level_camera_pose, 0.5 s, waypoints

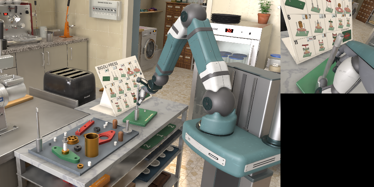R 14 557 1444, -45 89 1, 3 0 100, 25, tips 16 19 107, 16 76 108, 7 43 74. Base. Camera 670, 2 33 94, 100 -6 0
R503639611455589501503500600025t500500500i500500500m500500500 B500500500

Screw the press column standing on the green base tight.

R503653611459591505494492600022t500500499i500495499
